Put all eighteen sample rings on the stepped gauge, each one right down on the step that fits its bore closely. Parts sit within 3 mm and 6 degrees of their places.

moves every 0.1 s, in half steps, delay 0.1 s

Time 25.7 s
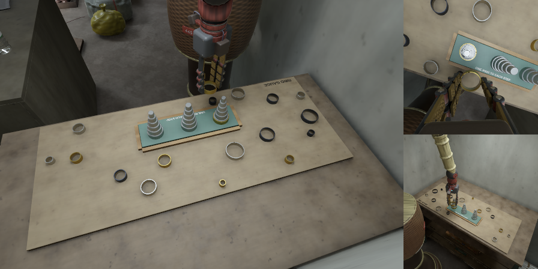C555 R510621381499600500422499438045e511457423

R547466456500532498500
R535502468500532498500
R523534482500532498500
R511558492498528498500
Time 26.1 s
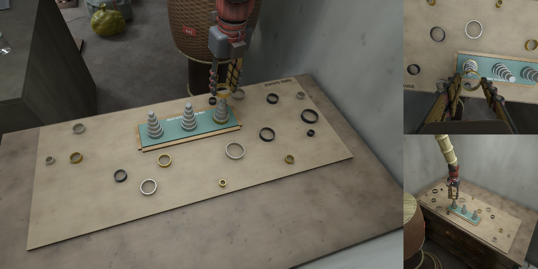C555 R519618373500600501409500458045e516455423

R502566498498522500500
R499556504498512500500
R499536504
R499514504
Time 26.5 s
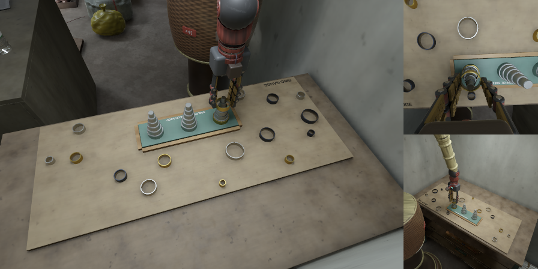C555 R520631371500600500404500471045e517465415

R499502504
hold
hold
R498510502
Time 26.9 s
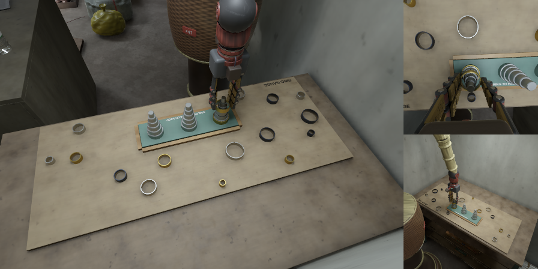C555 R520632372500600500404500470045e517466414

R499524504
R499524504
R501514504
R500508502
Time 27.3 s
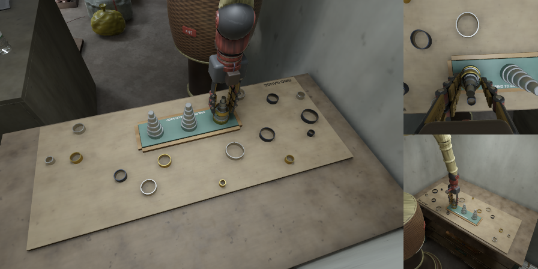C555 R520636372500600500405500470045e517469412

R499508504
R498506502
R498506502
R500510502
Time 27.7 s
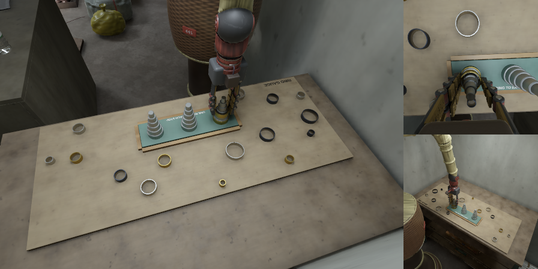C555 R520639372500600500405500470045e517471410

R500512502
R500510502
R499508504
hold
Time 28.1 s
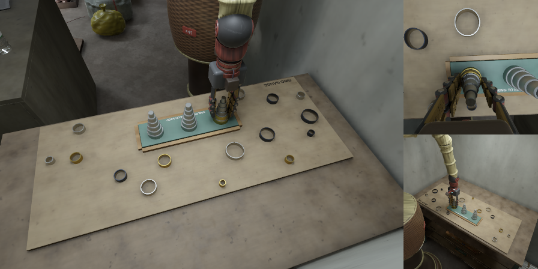C555 R520641372500600500405500470045e518474409

hold
R499498504500500500510
hold
hold
hold
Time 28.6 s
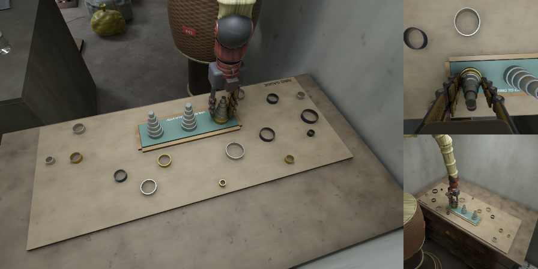C555 R520642372500600500405500470046e518474409

hold
hold
R500494502
R500476502
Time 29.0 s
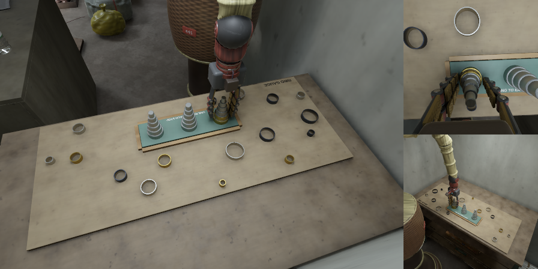C555 R520642372500600500405500470056e518474409

R498454502
R498424502
R498404502
R493400493
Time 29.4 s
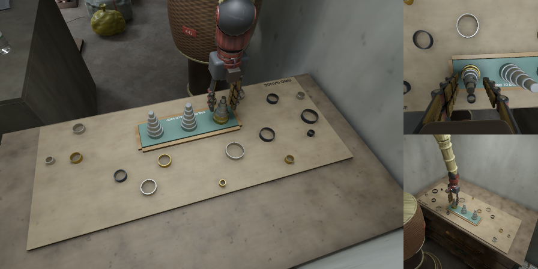C555 R520631372500600499405500470056e517467413

R482412487
R464444467
R450478454
R439512439
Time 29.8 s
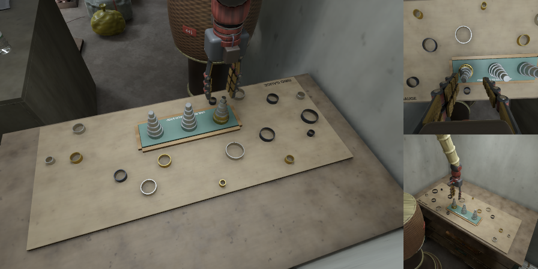C555 R515617367500600499405500470056e514456421

R432532434
R428544435
R428544435
R431544438
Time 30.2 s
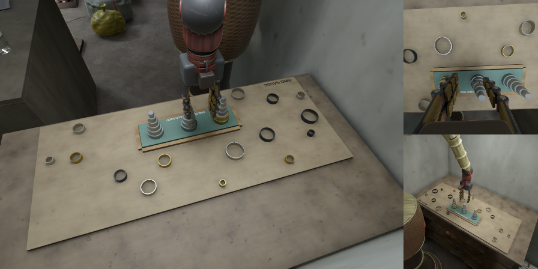C555 R501624353500600501405501470056e507465412

R431546437
R431548437
R433550438
R440548445
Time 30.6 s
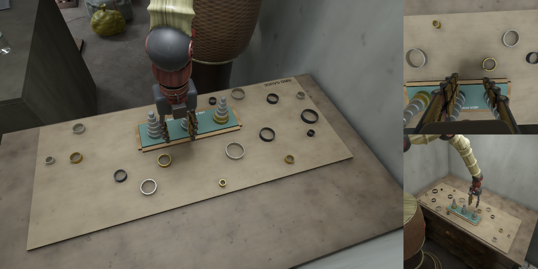C555 R487634340500600501405501470056e498478402

R450546454
R467538471
R483526485
R495512497
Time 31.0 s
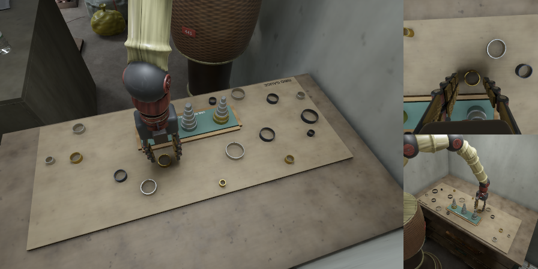C555 R477644331500600501404501470056e491491396

hold
hold
R498496502
R498500502500500500474
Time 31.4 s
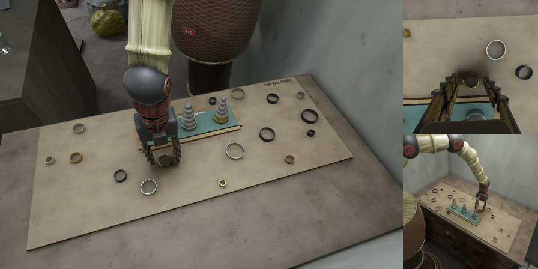C555 R477645331500600500405500470056e491493395

R498510502
R499518504
R501518504
R500510502
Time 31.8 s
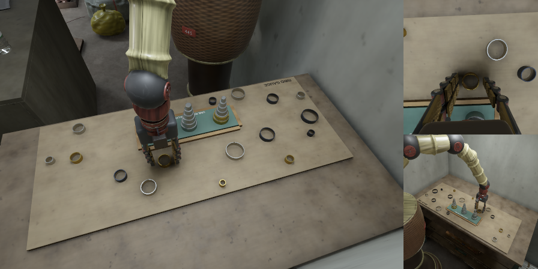C555 R477648331500600500405500470054e491495394

hold
R498498502
hold
hold
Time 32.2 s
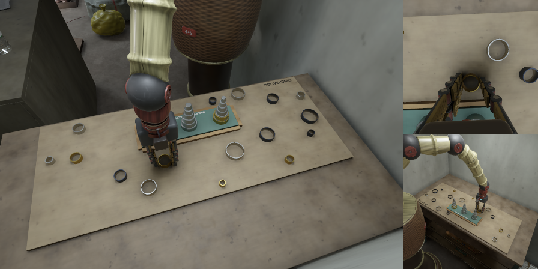C555 R477650331500600500405500470038e491496394

hold
R501494504
R501478506
R505456507
R515430518
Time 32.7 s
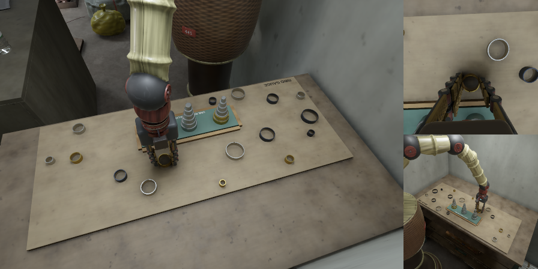C555 R477649331500600500405500470038e491495394

R530414532
R544414545
R556424554
R563440562
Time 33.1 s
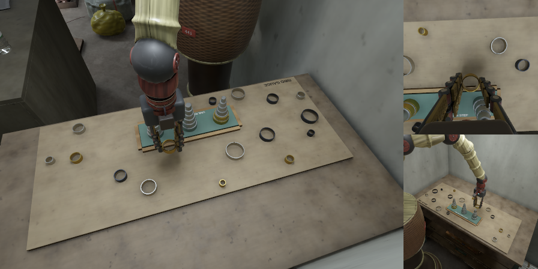C555 R483633336499600499405499470038e495480401

R568450566
R570458569
R571462571
R573464573
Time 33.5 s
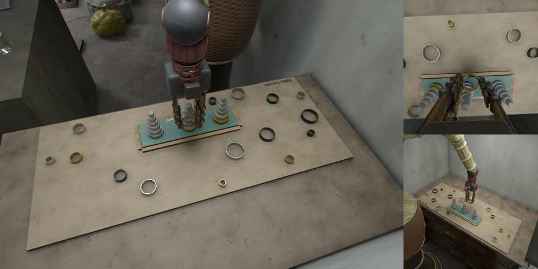C555 R497623349499600499404499470038e504467410

R573466573502500498500
R571468571
R565474564
R551492552
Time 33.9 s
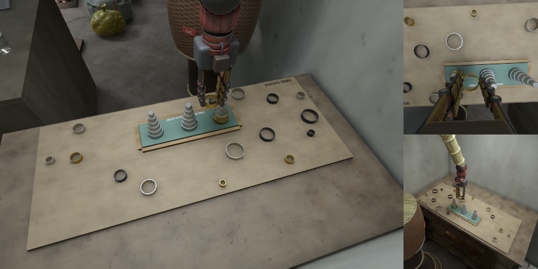C555 R512616363499600499404499470038e512458420

R536514537
R517540519
R506558509
R499554504
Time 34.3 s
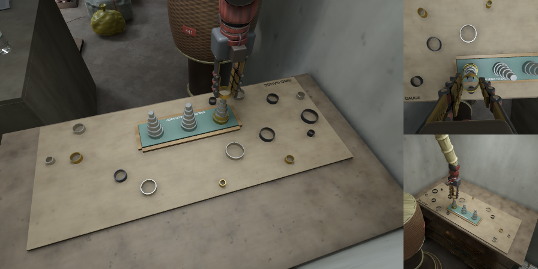C555 R520619371500600500404500470038e517457421

R498536502
R501514504
hold
hold
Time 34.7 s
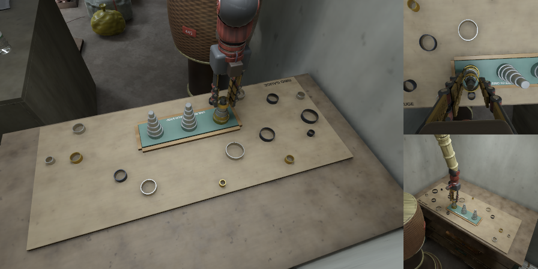C555 R520628371500600500404500471038e517464416

R498496502
R498500500
R498510500
R498522502
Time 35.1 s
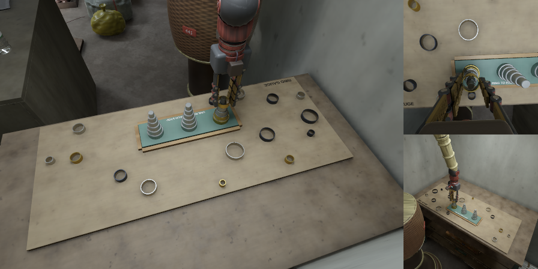C555 R520628371500600500404500470038e517464416

R498522502
R498514502
R498508502
R499508504
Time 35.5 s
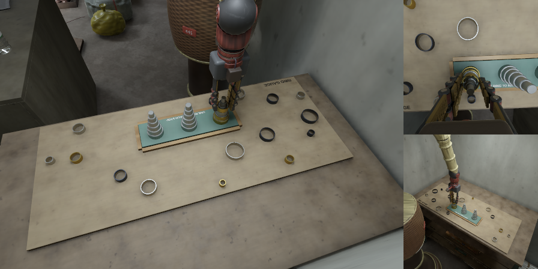C555 R520632370500600500404500470038e517467413

R499508504
R500506502
R500510502
R500512502
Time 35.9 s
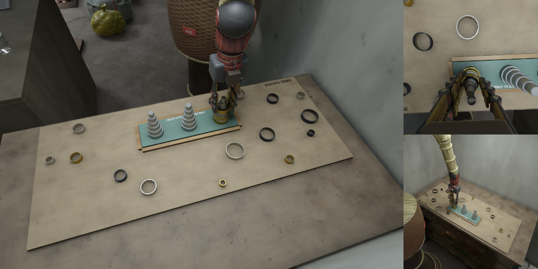C555 R520635371500600500404500470038e517469412

R498510502
R498506502
hold
hold
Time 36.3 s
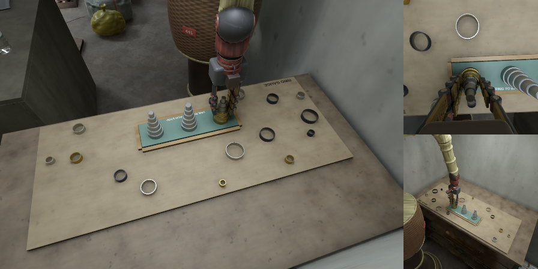C555 R520637371500600500404500470038e517471411

R499498504500500500511
hold
hold
hold
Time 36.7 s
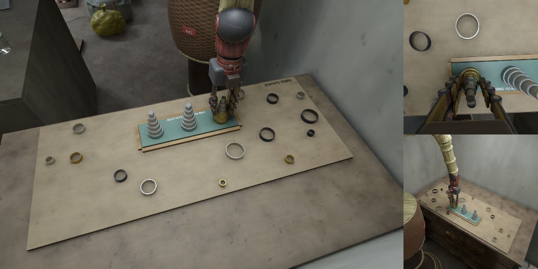C555 R520638371500600500404500470042e517471411

R500498502
hold
R500492502
R499472504
R499448504
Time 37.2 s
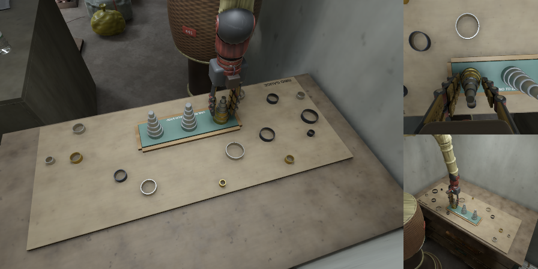C555 R520638371500600500404500470049e517471411

R498416502
R494394499
R476396492
R453416486
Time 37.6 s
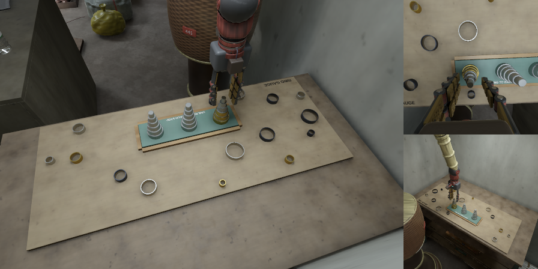C555 R520623370500600500404500470049e517460419

R422450472
R401478464
R390500462
R388508462
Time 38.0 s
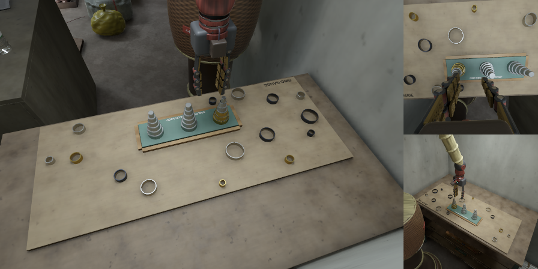C555 R506611366501600500404501470049e508454423

R389510464
R389508464
R389510464
R388512462
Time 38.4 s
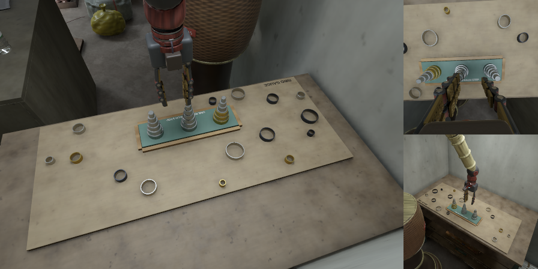C555 R483614357501600501404501470049e496459418

R388512460
R388512462
R388510462
R389510464
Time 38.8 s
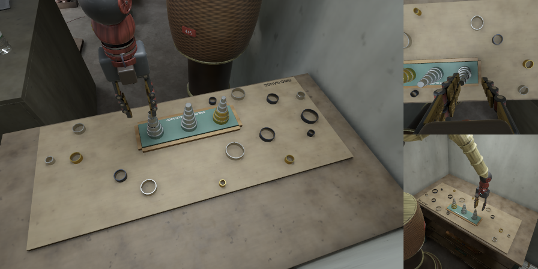C555 R460617349501600501404501470049e483467413

R391512463
R391516463
R392522463
R397534464
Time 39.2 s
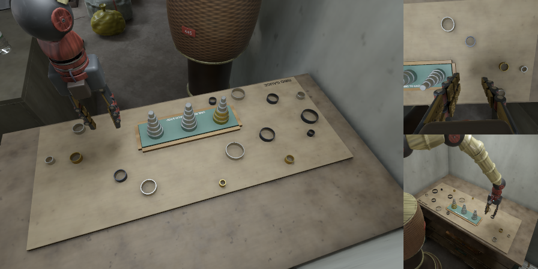C555 R437620341501600501404501470049e471478409

R405550467
R416566471
R438578480
R460580488
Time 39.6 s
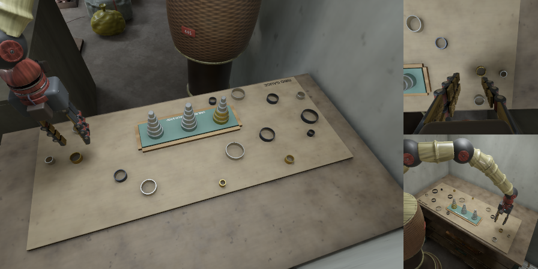C555 R417630334501600501404501470049e459495404

R481566495
R494544501
R500518502
R503504504
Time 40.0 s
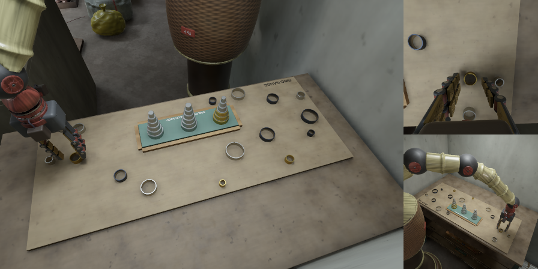C555 R411644332501600501404501471049e455509402

R502498502
hold
hold
hold
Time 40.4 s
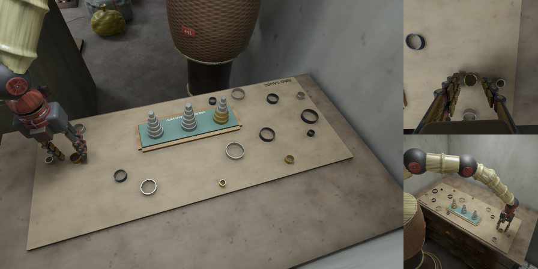C555 R411645332500600500404500470049e455509402

hold
R503496504
hold
hold
hold
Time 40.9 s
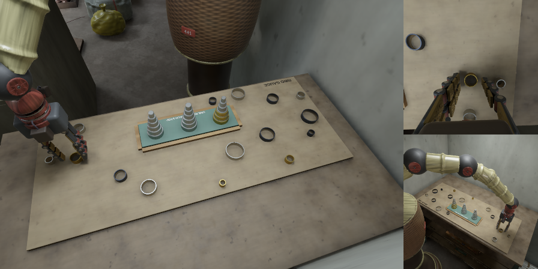C555 R411645332500600500404500470049e455509402

R501508504500500500473
R501520504
R501522504
R498510502
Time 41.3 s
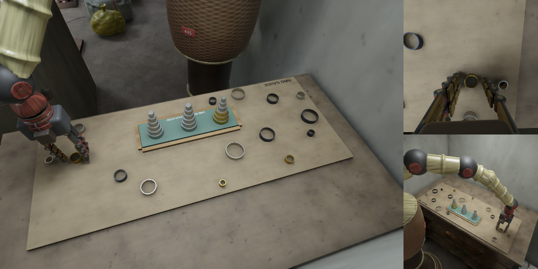C555 R412649332500600501404501470049e455511401

R498502502
R501498504
hold
hold
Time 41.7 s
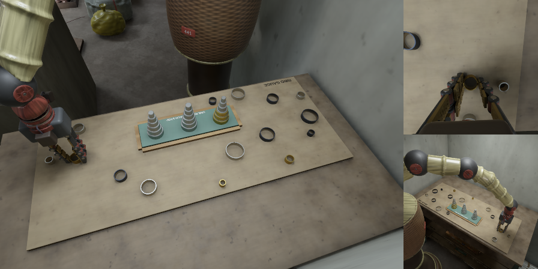C555 R411650332500600500404500470032e455513401

hold
R501494504
R503474504
R505450505
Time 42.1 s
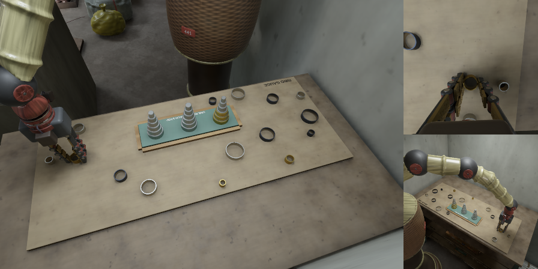C555 R411649332500600500404500470031e455513401

R515420508
R533406515
R552404522
R569414527
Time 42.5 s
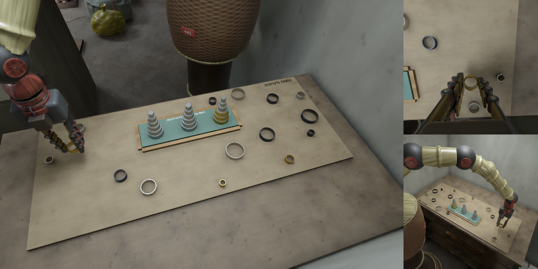C555 R416634334500600499404500470031e458499404

R584434533
R595448535
R600464540
R604472541
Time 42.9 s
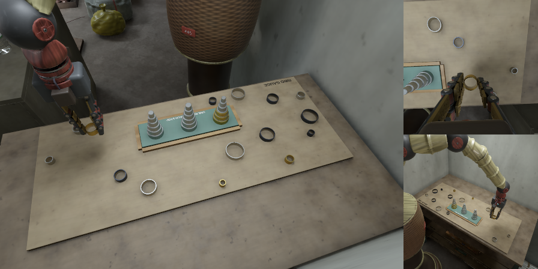C555 R434621340499600500404499470031e468481408

R604480541
R604482541
R604482541
R604482541
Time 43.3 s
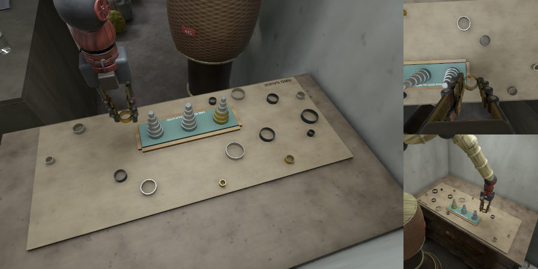C555 R456617348499600500404499470031e480470413

R604482541
R604482541
R607482543
R604482541
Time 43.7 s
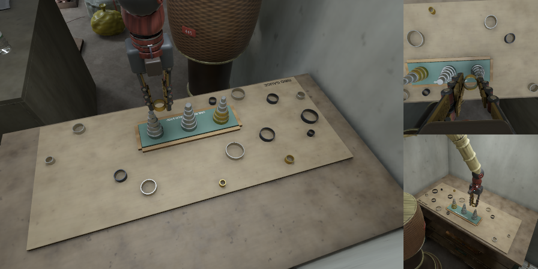C555 R478614356499600500404499470031e492462417

R604484541
R604484539
R604484541
R604486541
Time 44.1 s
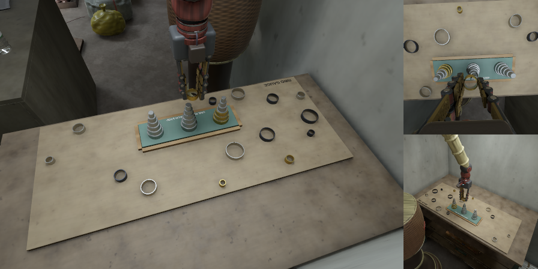C555 R500611364499600500404499470031e504456422

R596498539
R583514533
R554538521
R526556510
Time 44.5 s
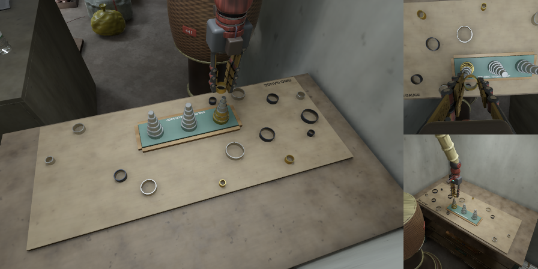C555 R519613370499600500404499470031e515453425

R505556505
R500540502
R499518504
hold
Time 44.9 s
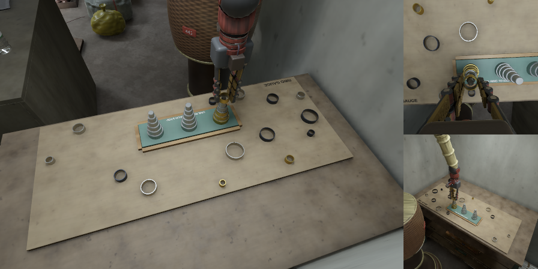C555 R520623371500600501404500471031e517460419

R501494504
hold
R500500500
R498512500
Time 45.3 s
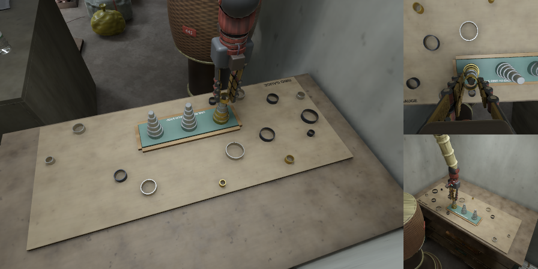C555 R521623371500600500404500470031e517461419

R496522503
R498522502
R498514502
R501508504
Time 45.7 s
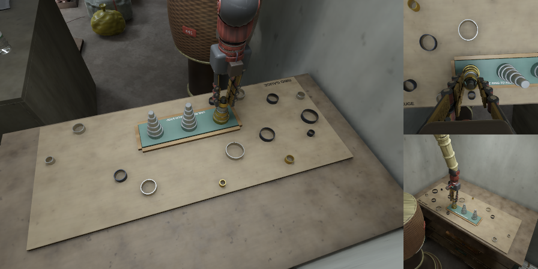C555 R520628371500600500404500470031e517464417

R499506504
R498506502
R498508502
R500512502
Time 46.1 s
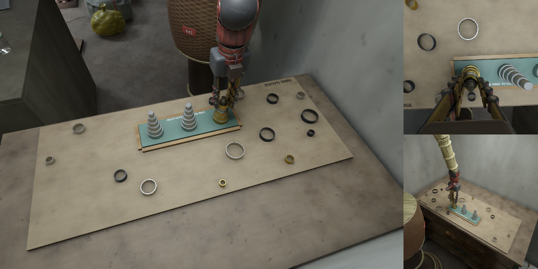C555 R520630371500600500404500470031e517465415

R501514504
R501510504
R500506502
hold
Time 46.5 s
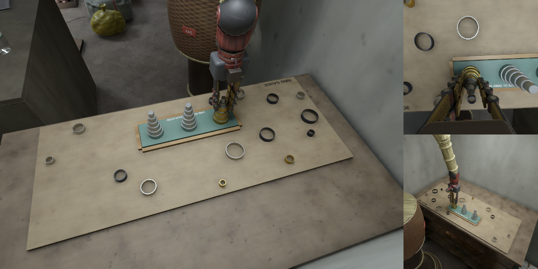C555 R520633371500600500404500470031e517468414

hold
hold
R498498502500500500511
hold
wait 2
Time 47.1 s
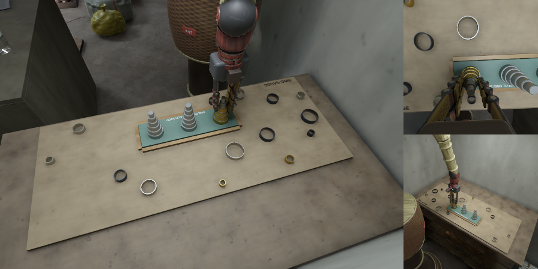C555 R520633371500600501404500470031e517468413

hold
hold
R501486504
R501468504
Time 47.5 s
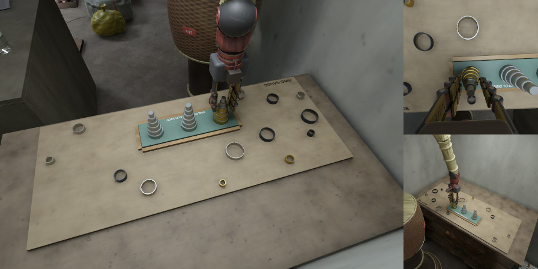C555 R520634371500600501404500470042e517468413

R500442502
R502422502
R513422494
R533440478
